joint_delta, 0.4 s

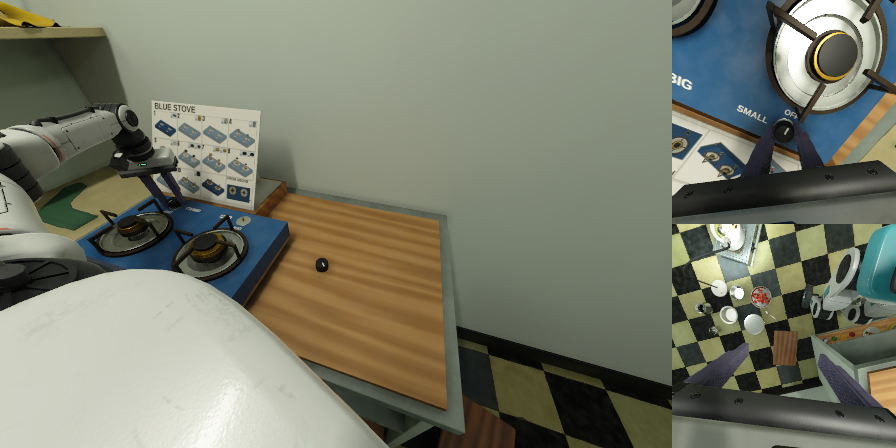R joints 114 103 -83 141 -69 113 -139, 220 -381 211, 0 0 -100, 0 100 0, 128. L joints 65 97 -72 50 95 -78 12, 246 815 109, 8 13 -99, -85 52 0, 34. Torso joints 362. Base. Head 40 41. Camera 134 54 519, 57 48 -66, 64 -76 0

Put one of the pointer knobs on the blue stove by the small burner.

R500499500500501500501500 L498503495507504505504515 B500500500
